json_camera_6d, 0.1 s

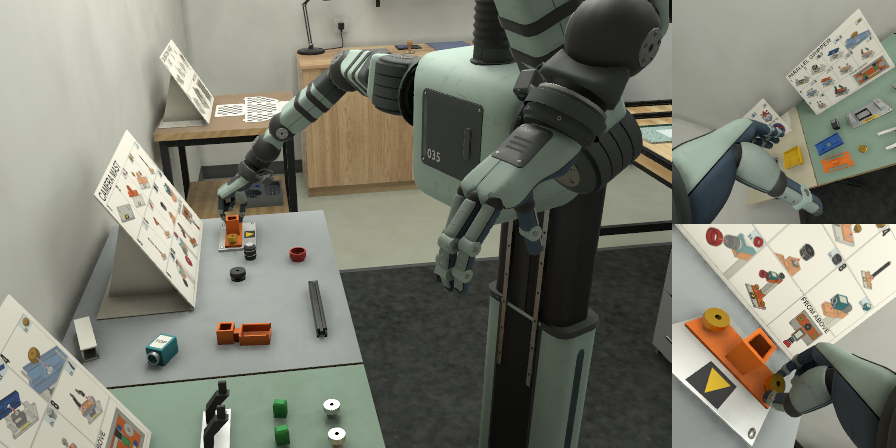R -260 -13 1672, 2 91 41, -99 7 -10, 10, tips 13 22 105, 14 53 105, 5 37 61, -8 35 53. L 133 29 567, 3 91 42, 87 -23 43, 81, tips 13 10 103, 18 -89 104, 3 -89 105, -11 -90 102. Base. Camera 710, -3 -91 -42
{"right": {"position": [-0.260, -0.013, 1.672], "rotation": [0.122, 0.408, -0.905, -0.992, 0.071, -0.102], "gripper": 0.010, "thumb": [0.013, 0.022, 0.105], "index": [0.014, 0.053, 0.105], "middle": [0.005, 0.037, 0.061], "ring": [-0.008, 0.035, 0.053]}, "left": {"position": [0.133, 0.029, 0.567], "rotation": [-0.486, -0.353, 0.800, 0.874, -0.229, 0.429], "gripper": 0.081, "thumb": [0.013, 0.010, 0.103], "index": [0.018, -0.089, 0.104], "middle": [0.003, -0.089, 0.105], "ring": [-0.011, -0.090, 0.102]}, "base": [0.000, 0.000, 0.000]}

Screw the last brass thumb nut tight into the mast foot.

{"right": {"position": [-0.260, -0.013, 1.671], "rotation": [0.122, 0.408, -0.905, -0.992, 0.071, -0.102], "gripper": 0.011, "thumb": [0.015, 0.019, 0.104], "index": [0.012, 0.058, 0.105], "middle": [0.005, 0.037, 0.061], "ring": [-0.008, 0.035, 0.053]}, "left": {"position": [0.133, 0.030, 0.567], "rotation": [-0.486, -0.353, 0.800, 0.874, -0.229, 0.429], "gripper": 0.081, "thumb": [0.013, 0.010, 0.103], "index": [0.018, -0.089, 0.104], "middle": [0.003, -0.089, 0.105], "ring": [-0.011, -0.090, 0.102]}, "base": [0.000, 0.000, 0.000]}
